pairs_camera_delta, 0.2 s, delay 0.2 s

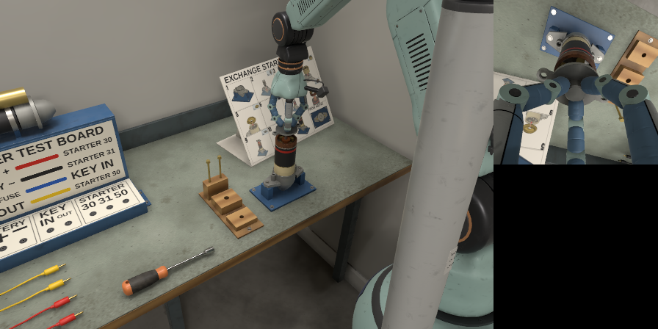R 107 -107 1013, 2 80 60, -90 28 -35, 16, tips 0 -16 146, 13 7 146, -14 9 146. Base. Camera 744, -1 -81 -59

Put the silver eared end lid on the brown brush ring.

position x=+0 y=+3 z=+2 rotation rx=-0.2 ry=-0.7 rz=+0.1 grip=-15 thumb thumb_x=+0 thumb_y=+14 thumb_z=-8 index index_x=-18 index_y=-11 index_z=-11 middle middle_x=+19 middle_y=-11 middle_z=-12 | base forward=+0 left=+0 turn_left=+0.0
